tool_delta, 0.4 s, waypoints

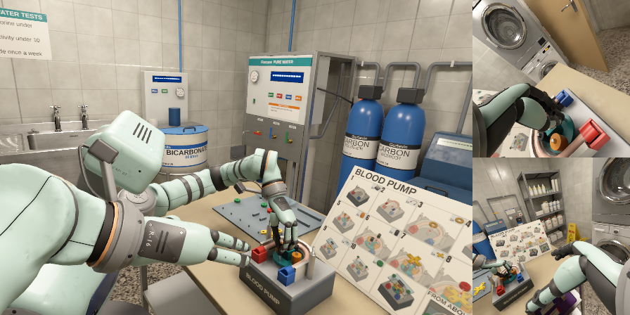R -27 209 319, 22 56 80, 95 5 -30, 81, tips 13 -10 103, 18 89 104, 3 90 105. L 126 386 587, -2 100 -8, -57 6 82, 7, tips 12 -31 105, 20 -51 105, 5 -49 105. Base. Camera 516, 1 28 96, 100 -5 0

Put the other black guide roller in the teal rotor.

R500500500 L499501510501499500493t502485494i499508497m500507497 B500500500
